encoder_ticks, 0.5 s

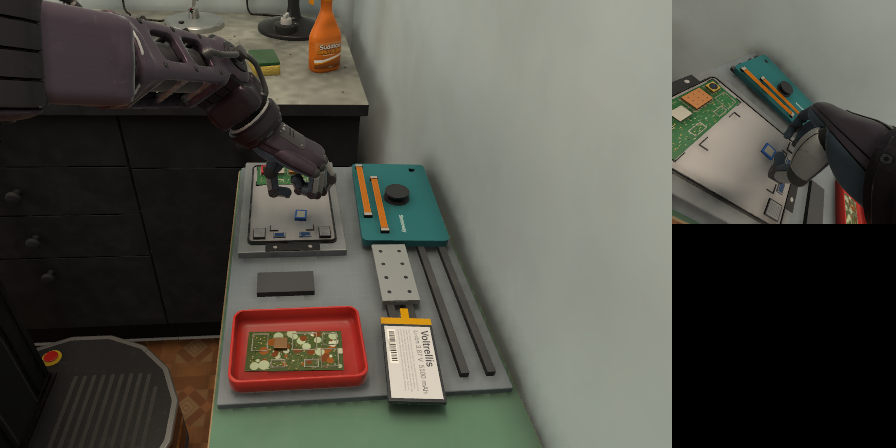R joints 104 37 -119 109 54 -59 87, 540 -103 935, 0 0 -100, 100 0 0, 12, tips 14 22 90, 14 57 91, 5 37 62, -8 34 56, -18 33 50. Torso joints 652. Base. Camera 520 -646 1317, 10 78 -61, 99 -9 5
3231,2470,694,3289,2661,1375,3042,12,14,22,90,14,57,91,5,37,62,-8,34,56,-18,33,50,652,0,0,2048

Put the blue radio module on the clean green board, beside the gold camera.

3192,2436,674,3264,2618,1350,3138,12,14,22,90,14,56,91,5,37,62,-8,34,56,-18,33,50,653,0,0,2048
